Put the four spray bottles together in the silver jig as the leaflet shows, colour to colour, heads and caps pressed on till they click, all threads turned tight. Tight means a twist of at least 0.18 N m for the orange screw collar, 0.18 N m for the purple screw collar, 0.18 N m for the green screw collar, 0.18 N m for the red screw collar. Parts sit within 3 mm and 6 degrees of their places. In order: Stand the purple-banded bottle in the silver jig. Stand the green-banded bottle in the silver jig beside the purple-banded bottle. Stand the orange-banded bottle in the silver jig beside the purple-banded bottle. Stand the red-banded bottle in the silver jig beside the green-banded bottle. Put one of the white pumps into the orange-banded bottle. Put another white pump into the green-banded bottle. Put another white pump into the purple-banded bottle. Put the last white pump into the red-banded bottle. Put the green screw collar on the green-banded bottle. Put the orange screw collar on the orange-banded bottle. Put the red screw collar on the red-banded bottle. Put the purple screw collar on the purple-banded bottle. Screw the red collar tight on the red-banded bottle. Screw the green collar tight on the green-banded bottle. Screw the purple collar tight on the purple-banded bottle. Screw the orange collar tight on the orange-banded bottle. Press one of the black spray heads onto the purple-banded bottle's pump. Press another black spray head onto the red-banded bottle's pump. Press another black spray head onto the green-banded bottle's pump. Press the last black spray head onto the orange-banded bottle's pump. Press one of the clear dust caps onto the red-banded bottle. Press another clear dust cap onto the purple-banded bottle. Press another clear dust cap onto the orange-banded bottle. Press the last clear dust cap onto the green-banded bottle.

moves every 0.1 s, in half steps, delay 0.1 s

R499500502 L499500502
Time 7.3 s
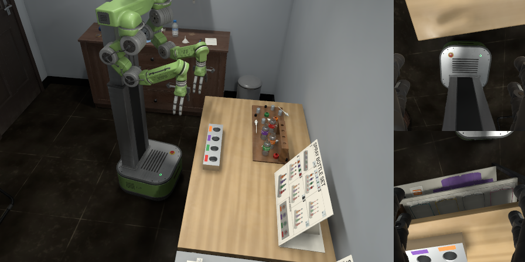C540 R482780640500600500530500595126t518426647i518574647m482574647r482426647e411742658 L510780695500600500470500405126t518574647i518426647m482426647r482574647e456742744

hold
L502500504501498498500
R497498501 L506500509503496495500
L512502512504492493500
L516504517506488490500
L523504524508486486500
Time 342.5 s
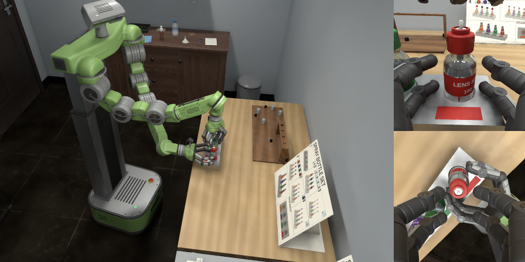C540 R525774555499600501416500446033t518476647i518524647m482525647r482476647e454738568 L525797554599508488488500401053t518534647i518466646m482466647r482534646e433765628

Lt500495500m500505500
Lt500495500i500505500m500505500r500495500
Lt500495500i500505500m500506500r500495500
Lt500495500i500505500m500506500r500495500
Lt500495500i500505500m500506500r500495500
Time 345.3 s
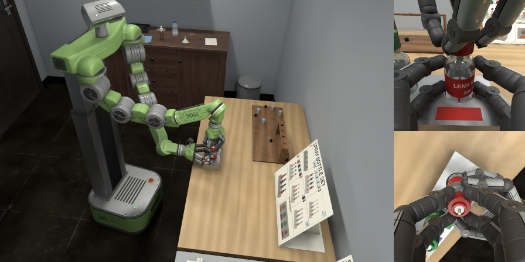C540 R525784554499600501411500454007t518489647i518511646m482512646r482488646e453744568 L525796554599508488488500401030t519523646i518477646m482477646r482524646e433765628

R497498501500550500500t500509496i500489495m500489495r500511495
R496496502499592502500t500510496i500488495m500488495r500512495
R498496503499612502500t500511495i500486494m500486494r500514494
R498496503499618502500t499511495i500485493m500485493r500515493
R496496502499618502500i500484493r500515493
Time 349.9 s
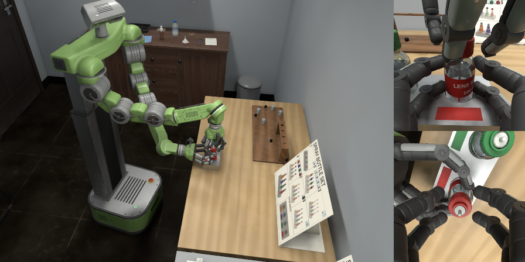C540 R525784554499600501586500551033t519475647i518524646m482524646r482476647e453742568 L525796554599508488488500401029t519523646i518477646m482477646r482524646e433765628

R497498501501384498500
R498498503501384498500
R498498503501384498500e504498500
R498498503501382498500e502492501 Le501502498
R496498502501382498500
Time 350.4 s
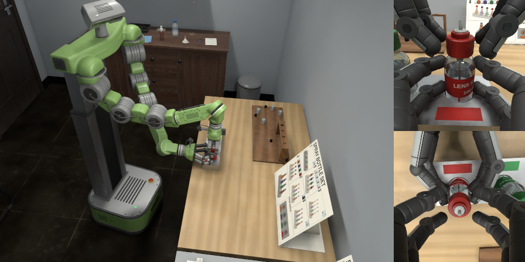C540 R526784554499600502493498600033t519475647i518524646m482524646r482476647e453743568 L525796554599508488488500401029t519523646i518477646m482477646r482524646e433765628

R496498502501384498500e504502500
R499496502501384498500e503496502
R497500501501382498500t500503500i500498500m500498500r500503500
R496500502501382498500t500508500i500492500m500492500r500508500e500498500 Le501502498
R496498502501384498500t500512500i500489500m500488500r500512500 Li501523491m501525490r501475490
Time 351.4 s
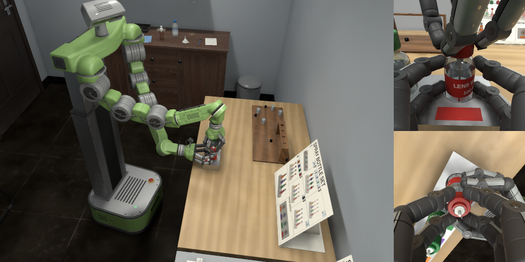C540 R526785554498600501411499454000t519492644i518508644m482507644r482492644e454745567 L525796554599508488488500401029t519523646i518477646m482477646r482524646e433766628

R496494502498510499500t499521488i500469480m500470480r500532479 Li501523491m501525490r501475490
R498494503498552499500t498515491i500472483m500474484r500529482 Li501523491m501525490r501475490
R500494504500596500500t498509495i500474485m500478487r500525485 Li501523491m501525490r501475490
R498494503499614502500t498507497i500479488m500482490r500522488 Li501523491m501525490r501475490
R499496502499618502500t499504499i500484492m500486493r500518491 Li501523491m501525490r501475490
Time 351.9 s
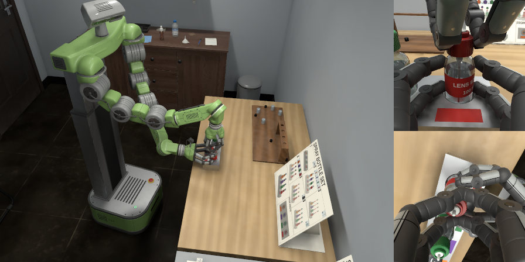C540 R525785554499600501400499499000t520501641i518504643m482502642r482495644e453743568 L525796554599509488488500401029t519522646i518478646m482477646r482524646e433766628

R499498502499620502500t499501500i500488494m500491496r500513494 Li501522491m501525490r501475490
R499498502499620502500t499498502i500492496m500495498r500509496 Li501522491m501525490r501475490
R498500499499618502500t499496503i500495498m500498500r500506498 Lt499484494i502522491m501525490r501475490
R498500499497620501500t499495503i500498499m500499500r500503499 Li502522491m502525490r502475490
R497500498497620501500t499493504i500499500m500501501r500501500 Li502521491m502525490r502475490
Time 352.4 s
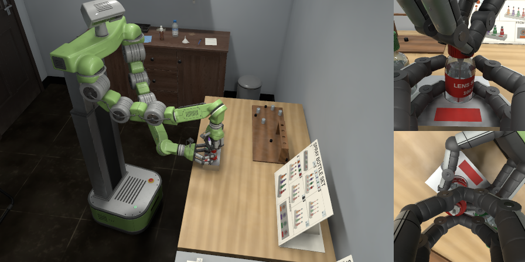C540 R526784554499600502454498589000t520501642i518505644m482504644r482495645e452738568 L525796554599508488488501401029t519523646i518478646m482477646r482524646e433766628

R497500498499618502500t498493503i500496498r500499500e499484497 Li502521491m502525490r502475490e500504500
R497500498499620502500i500496498m500500501r500497501 Li502521492m502525490r502475490
R497502498499620502500t498495502i500497499r500496501e499486497 Li502520492m502525490r502475490e503504499
R494502499499618502500t499496502m500499500 Li502520492m502525490r502475490
R494502499499618502500i500499500m500499499r500495502e501494498 Li502521492m502525490r502475490
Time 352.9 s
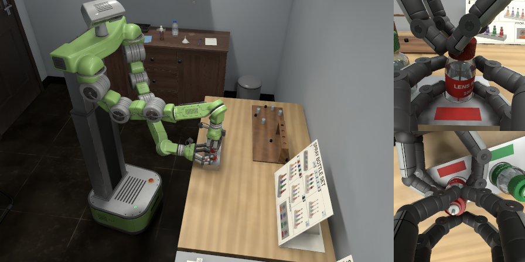C540 R526784554499600501550499587000t520495644i518509646m482509647r482497644e451734568 L524796554599508488488501401029t519523646i518479645m482477646r482524646e433766628

R494502499498620503500t499497501e501500498 Li502521492m502525490r502475490
R493502500498620503500r500494502e501504498 Li502521492m502525490r502475490
R493502500499618502500e500506500 Li502522492m502525490r502475490e504488493
R494502501499618502500 Lt499485495i502522492m502525490r502475490
R496504502499620502500t499500502r500496503e500498500 Li502522492m502525490r502475490
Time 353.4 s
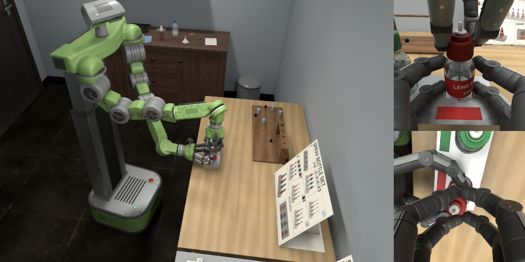C540 R526784554499600501599501484000t520493645i518508646m482511647r482497643e451732568 L524796554599507488488500401028t519522645i518478645m482477646r482524646e433766628

R495504504499620502500t499498501i500501500r500494503e502508501 Li502522492m502525490r502475490
R495504504499618502500t499500501i500500499r500496503e502506501 Li502523492m502525490r502475490
R495504504499618502500e502502501 Li502523491m502525490r502475490
R497504505499618502500t499498500i500501500r500493502e502502501 Li502524491m502525490r502475490
R497504505499618502500t499500500i500500501r500495502e503502499 Li502524491m502526490r502475490
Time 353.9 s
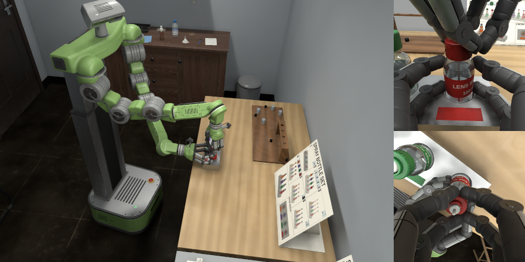C540 R526784553499600501529501404000t520493646i518509646m482511647r482498644e451733568 L525796554599508488488500401028t519521645i518477645m482477646r482523646e433766629

R497504505499618502500t499496501i500503501m500501500r500490503e503502499 Li502524491m502526490r502475490
R497504505499612502500t499489501i500510501m500508500r500483503 Li502524491m502526490r502475490
R497504505499574502500t499484500i500514500m500513500r500478503e502494501 Li502524491m502526490r502475490
R499504506500530500500t499485500i500512500r500477503 Li502524490m502526489r502475490e501496494
R500504507502508501500t499486501r500476504 Li502525490m502526490r502476491
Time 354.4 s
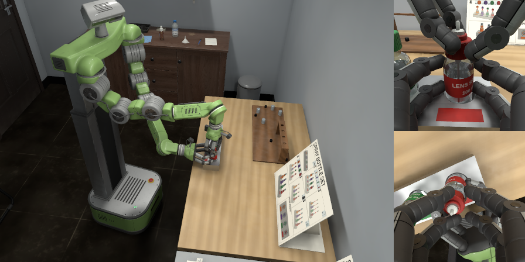C540 R525784553499600501446500416020t519484645i518519647m482520647r482492643e450732568 L525796554599508488488500401029t519520645i518476646m482476646r482523645e433766629

Rt499488501r500476504 Lt499487495i502526489m502527489r502476490
R498500503t500498500r500493501 Li502524490m502526489r502476490
Rt500502500r500502500 Li502524491m502526490r502476491
R496498502498492499500t500504500r500505500 Li502523491m502526490r502476491
R497498501500452500500r500504500 Li502523491m502526490r502476491
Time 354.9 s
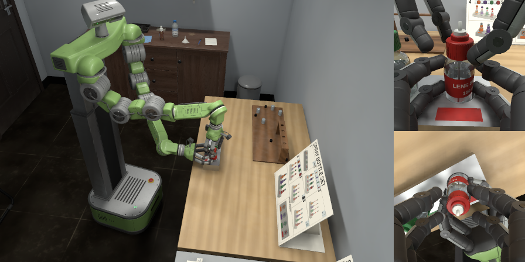C540 R525785554499600501445501416034t518474646i518524647m482524647r482472647e451732568 L525796554599508488488500401028t519522645i518477646m482476646r482523645e433766628

R499498502501410498500e507520497 Li502523491m502526489r502476490e501498498
R499498502501392498500 Li502523491m502526489r502476490
R496500502501388498500 Li502523491m502526490r502476491
R498498503501386498500 Lt499486495i502523491m502526490r502476491
R497500501501388498500 Li502523491m502526490r502476491
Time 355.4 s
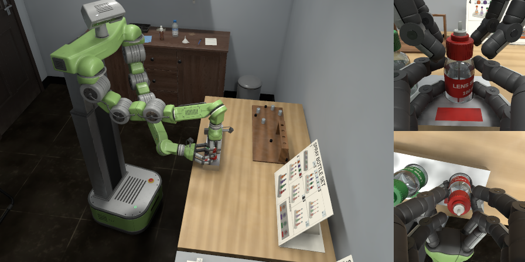C540 R525785554499600501519501402033t518476646i518524647m482524647r482475647e451736568 L525796554599508488488500401028t519522645i518477646m482476646r482523645e433766628

R497498501503388499500 Li502523491m502526489r502476490
R497498501503388499500 Li502523491m502526490r502476491
R499498502501386498500 Li502523491m502526490r502476491
R498498503501386498500 Li502523491m502526490r502476491
R498498503501388498500 Li502523491m502526490r502476491
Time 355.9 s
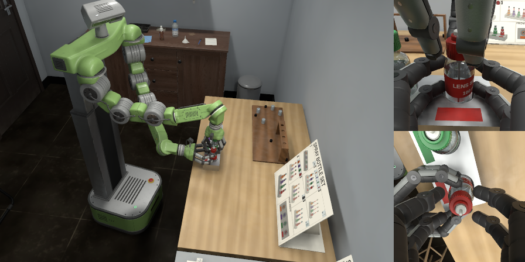C540 R525785554499600501598501480033t518476646i518524647m482524647r482475647e452741568 L525796554599508488488500401028t519522645i518477646m482476646r482523645e433766628

R499498502501388498500 Li502523491m502526490r502476491
R497500501501388498500 Li502523491m502526489r502476490
R496500502501388498500 Li502523491m502526489r502476490
R496498502501388498500 Li502523491m502526490r502476491
R499496502500386500500 Li502523491m502526490r502476491
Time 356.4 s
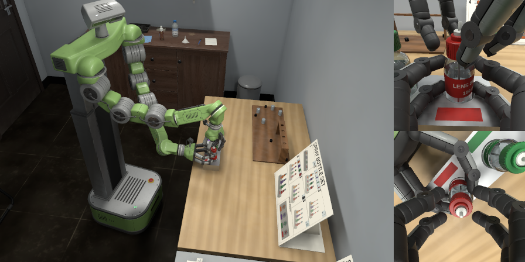C540 R525785554499600502573499569033t518476646i518524647m482524647r482475647e453744568 L525796554599508488488500401028t519522645i518477646m482476646r482523645e433766628

R499498502500386500500e506498501 Li502523491m502526489r502476491
R498498503501388498500e500496500 Li502523491m502526489r502476491
R496498502501388498500 Li502523491m502526489r502476491
R496498502501388498500 Li502523491m502526490r502476491
R496498502501386498500 Li502523491m502526490r502476491
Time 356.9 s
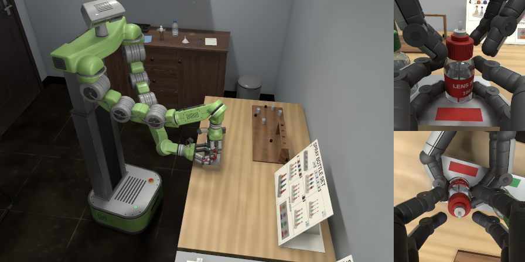C540 R525785554499600501464498593033t518476646i518524647m482524647r482475647e454745568 L525796554599508488488500401028t519522645i518477646m482477646r482523645e433765628

R497498501501386498500t500502500i500497500m500497500r500503500 Li502523491m502526489r502476491
R497500501501388498500t500508500i500491500m500491500r500508500 Li502523491m502526489r502476491
R498498503501388498500t500511500i500488500m500487500r500512500 Li502523491m502526490r502476491
R496496502501388498500t500511500i500489500m500489500r500512500 Li502523491m502526490r502476491
R496498502501394498500t500508497i500487495m500487495r500513495 Li502523491m502526489r502476491
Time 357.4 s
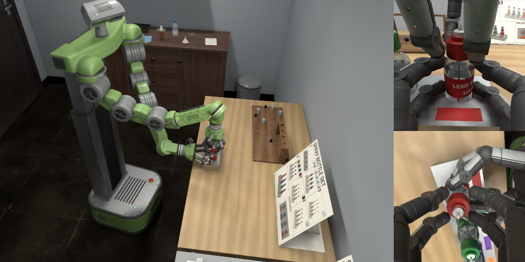C540 R526785554499600501401499513015t518485646i518515647m482515647r482484647e454748567 L525796554599508488488500401028t519522645i518477646m482477646r482523645e433765628

R497498501501432498500t500501501i500498500m500497500r500502500 Li502523491m502526489r502476491
R496498502500474500500t500502499i500495498m500494498r500506498 Li502523491m502526489r502476491
Rt500512495i500482492m500481491r500520491 Li502523491m502526490r502476491
R496498502500512500500t500522488i500469481m500468480r500534480 Li502523491m502526490r502476491
R498496503500554500500t500522488i500470480m500468479r500534479 Li502523491m502526490r502476491
